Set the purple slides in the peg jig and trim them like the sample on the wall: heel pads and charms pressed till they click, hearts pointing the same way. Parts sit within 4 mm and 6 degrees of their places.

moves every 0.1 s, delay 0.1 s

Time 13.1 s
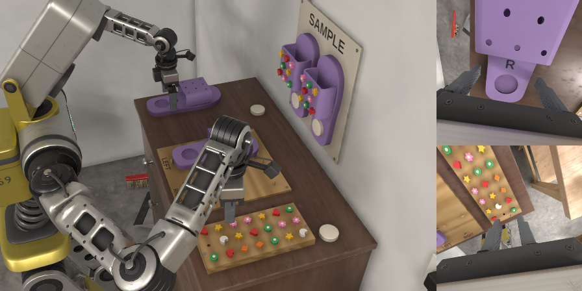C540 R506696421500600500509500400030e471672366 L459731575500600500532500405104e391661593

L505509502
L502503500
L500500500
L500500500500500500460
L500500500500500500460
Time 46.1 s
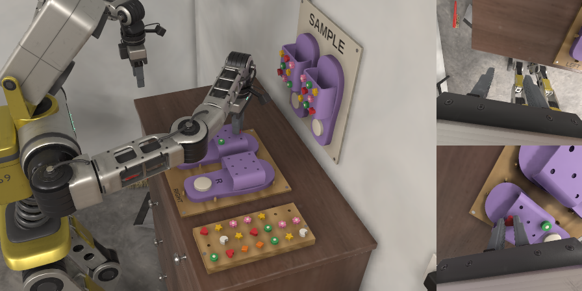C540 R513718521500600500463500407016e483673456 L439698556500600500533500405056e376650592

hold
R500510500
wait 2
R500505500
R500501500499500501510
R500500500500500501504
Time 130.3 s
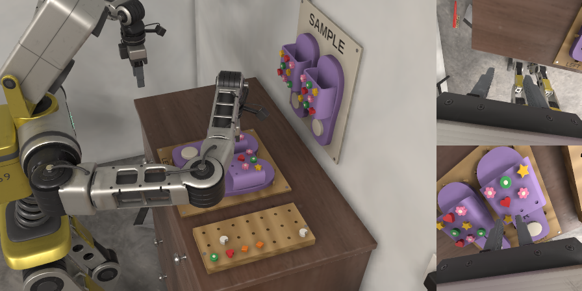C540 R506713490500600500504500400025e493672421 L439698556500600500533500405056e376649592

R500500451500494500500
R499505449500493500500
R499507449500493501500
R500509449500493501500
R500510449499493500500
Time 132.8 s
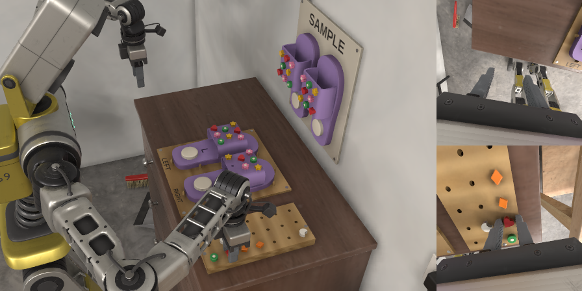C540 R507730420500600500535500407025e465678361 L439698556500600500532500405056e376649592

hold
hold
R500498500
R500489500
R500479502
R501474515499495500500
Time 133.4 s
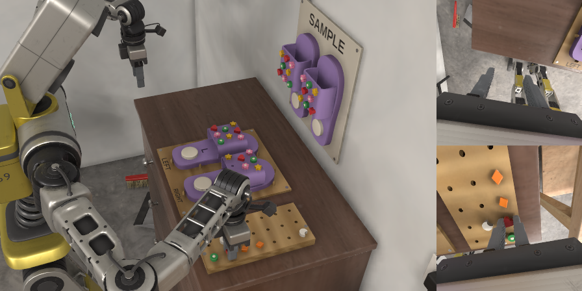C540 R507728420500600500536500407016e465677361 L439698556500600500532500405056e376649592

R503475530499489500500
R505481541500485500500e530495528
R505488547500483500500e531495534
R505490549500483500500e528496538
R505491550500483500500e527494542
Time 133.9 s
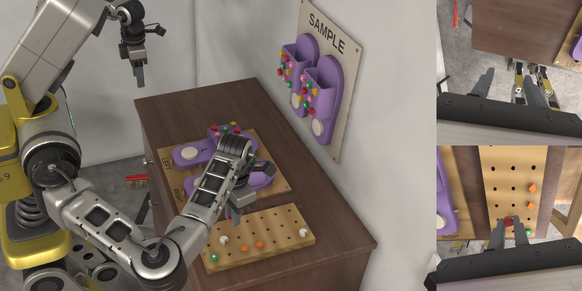C540 R508717438500600499555499416016e478675374 L439698556500600500533500405056e376649592

R505491550500482500500
R505491549501482500500
R505492547501483500500
R505493544500485499500
R504495535500488499500
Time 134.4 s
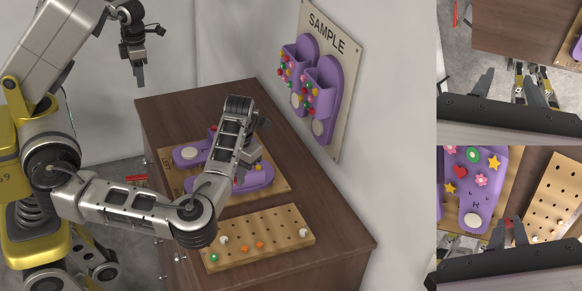C540 R511712465499600499579500439016e490672398 L439698556500600500532500405056e376649592

R502497523501491500500
R501498511501496500500
hold
hold
hold
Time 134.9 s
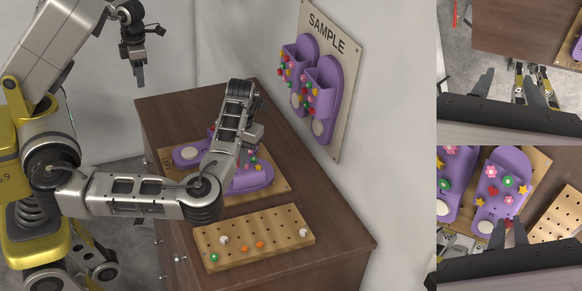C540 R512710476500600500587500450016e492671409 L439698556500600500532500405056e376649592

R501508501
R501514502
R501515501
R500512500
R500511500
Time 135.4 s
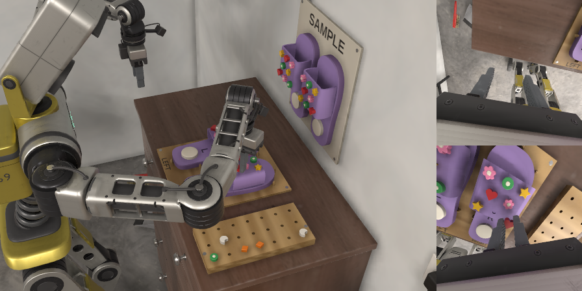C540 R512715477500600500587500450016e492674409 L439698556500600500532500405056e376649592

R500511500
R500510500
R500510500
hold
R500510500
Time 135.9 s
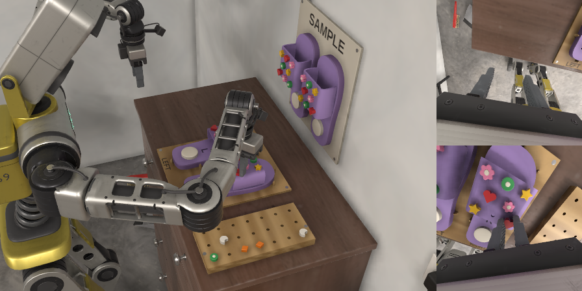C540 R512718477501600500587500450016e492675409 L438698556500600500532500405056e376649592

hold
hold
R500505500
R500501500500500500510
R500500500500500500504e500497499
Re499496500
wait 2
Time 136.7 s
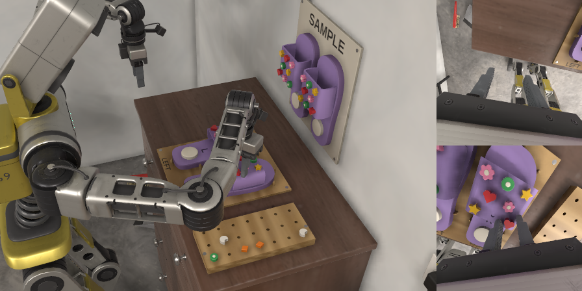C540 R512718477500600500587500450026e492675409 L439698556500600500532500405056e376649592

hold
hold
hold
R500498500
R500489498
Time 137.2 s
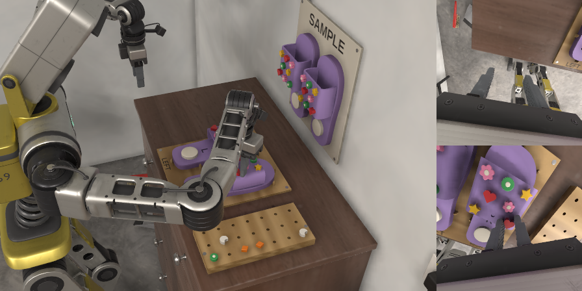C540 R512718477500600500587500450020e492675408 L439698556500600500533500405056e376649592

R499481494500500500506
R494487478
R490497461
R488506452
R487510451
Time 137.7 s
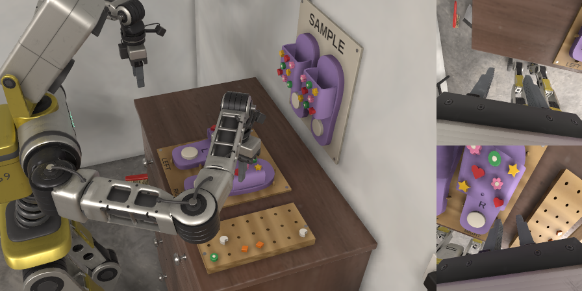C540 R509713464501600500587499450026e490673399 L439698556500600500532500405056e376649592

R487511451
R487511451500501501500
R487511451
R487511451
R487511452
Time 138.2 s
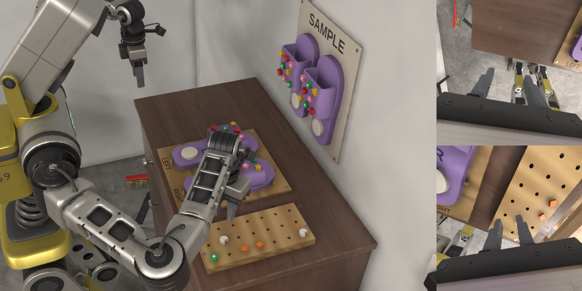C540 R503719437500600501586500449026e477676373 L439698556500600500532500405056e376649592

R489510456
R491507466
R494505477
R497502488
hold
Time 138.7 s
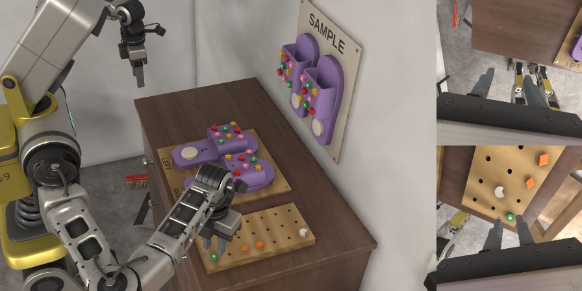C540 R498723418500600500586500449026e460676357 L439698556500600500533500405056e376649592

hold
hold
R500508501500501500500
R500515501
R500516500
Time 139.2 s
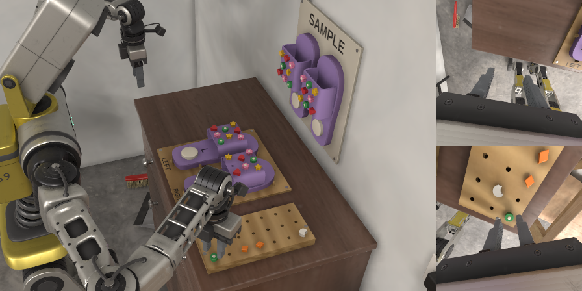C540 R498726418500600500586500449026e459676357 L439698556500600500532500405056e376649592

R500513500
R500507500
R500502500
hold
R500500500499500500474
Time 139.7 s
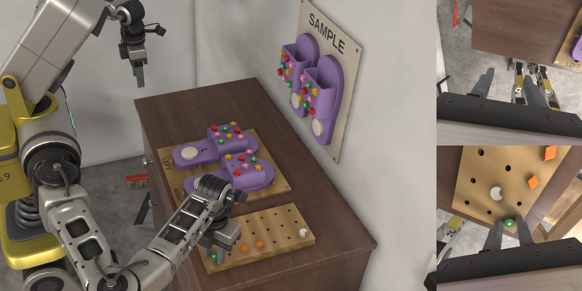C540 R498730418500600500586500449026e459677357 L439698556500600500532500405056e376649592

hold
R500500500500500500500
R500500500
R500498500
R500489500
R501480503
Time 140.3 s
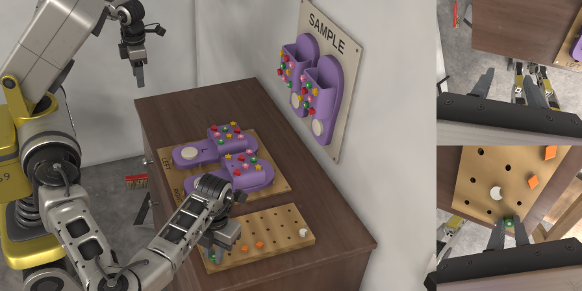C540 R498730418500600500586500449017e459677357 L439698556500600500532500405056e376649592

R503475515500498500500
R505476528500496500500e527496519
R507482540500494500500e535496527
R508489547500493500500e537498535
R509492549500492500500e537499539
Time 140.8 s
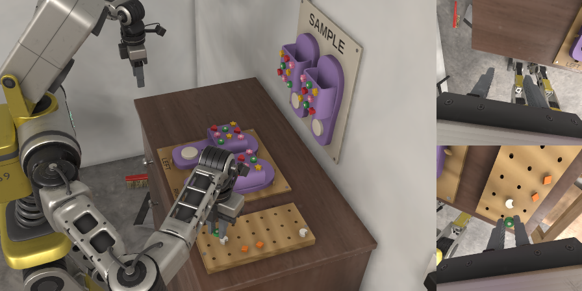C540 R500718429500600500589500454017e470675365 L439699556500600500533500405056e376649592

R510492549500492500500e532498541
R509492549500493500500e527496543
R508492549501493500500
R509492549501492499500
R509492549500492499500
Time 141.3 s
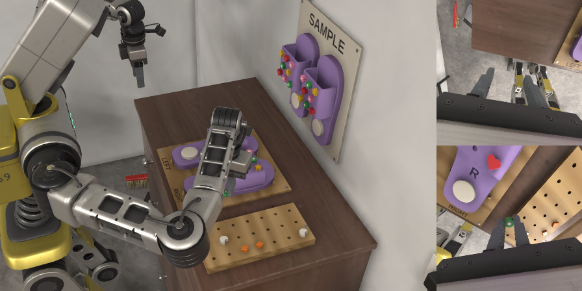C540 R504714457499600499594500467017e486674389 L439699556500600500533500405056e376649592

R508494548500493500500
R508495544501494500500
R507496533501495499500
R504498522500496499500
R502500511
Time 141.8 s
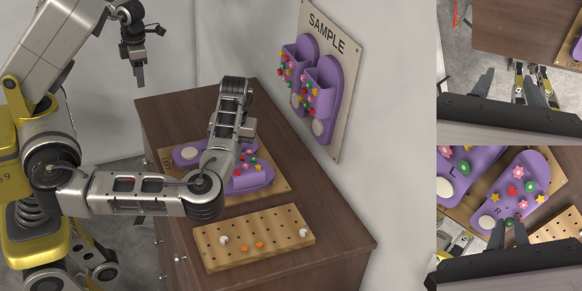C540 R508710481500600500598500479017e493672413 L439698556500600500533500405056e376649592

R501500503
hold
hold
hold
R500507500
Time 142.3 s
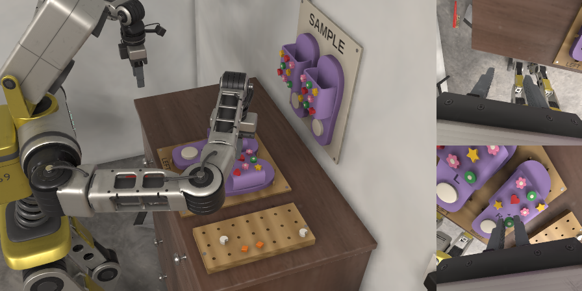C540 R509710484500600499598500481017e493671416 L439698556500600500532500405056e376649592

R500514500
R500515500
R500512500e500503498
R500510499e500502498
R500510499e500504498
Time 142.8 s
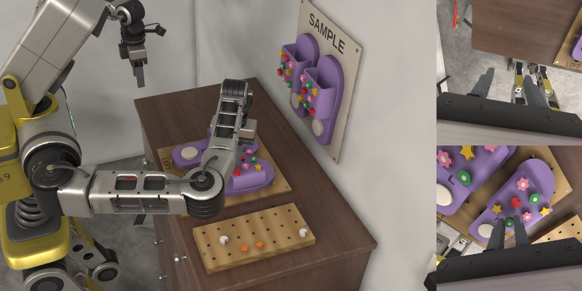C540 R509716484500600499598500481017e493674415 L439698556500600500532500405056e376649592

R500510500e500505499
R500509500e500503499
R500509500500500500500
hold
hold
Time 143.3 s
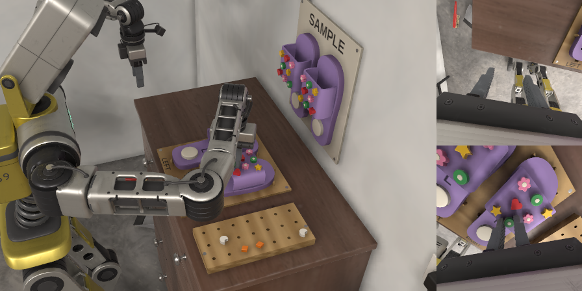C540 R509718484501600500598499481017e493675415 L438698556500600500532500405056e376649592

R500505500
R500501500500500501510
R500500500500500500504
R500499500500500500500
hold
R500497500
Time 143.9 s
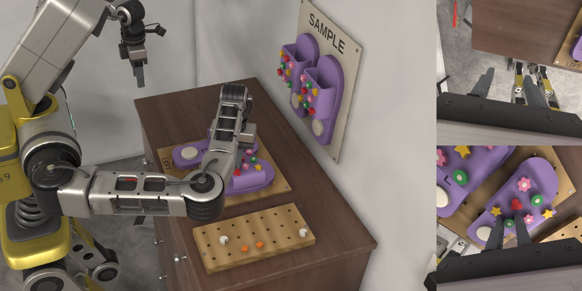C540 R509718484500600500598500481021e493675415 L439698556500600500533500405056e376649592

R500489500
R499480498500502500500
R494474490500507500500
R490473481500512500500e497482482
R487475475500516500500e495479476
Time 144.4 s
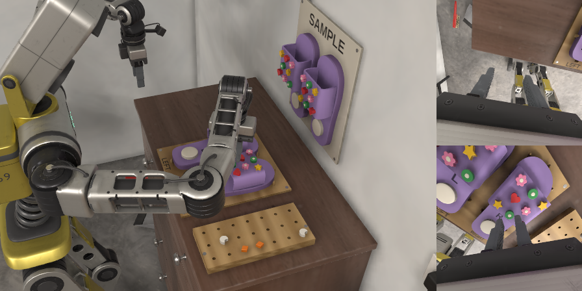C540 R508710482500600500597500476021e493671413 L439698556500600500533500405056e376649592

R487478474500517500500e492477472
R486479474500517500500e491479474
R486479474500518501500e491486476
R486479473500517501500e490488477
R487479473500517500500e487484475
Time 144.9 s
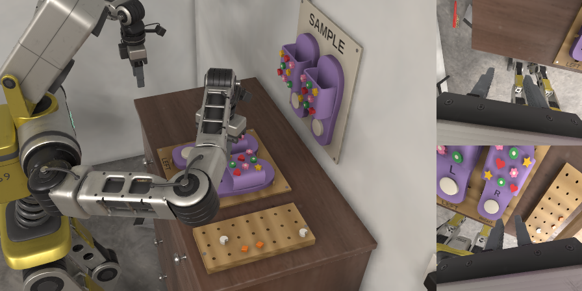C540 R500698468501600500585500447021e488660399 L439698556500600500532500405056e376649592

R487480475500517500500e487486477
R487482477500515501500e489492481
R491487482499511501500e492496486
R494491488499508500500e494496491
R497495494500504500500
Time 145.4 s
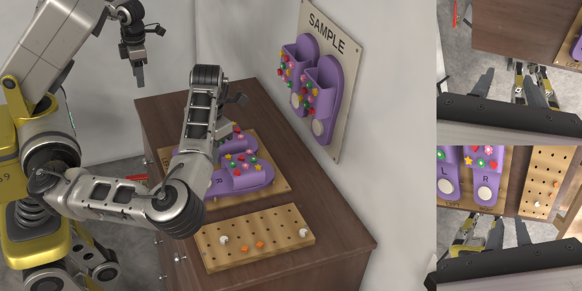C540 R494687455500600500566500425021e482655387 L439698556500600500533500405056e376649592

hold
R500500500
hold
hold
hold
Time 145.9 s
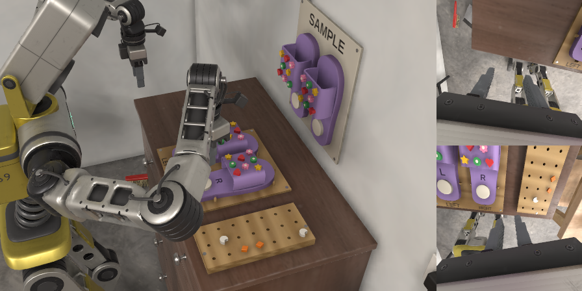C540 R493686453500600500563500422021e481654386 L439698556500600500533500405056e376649592

hold
hold
hold
hold
hold
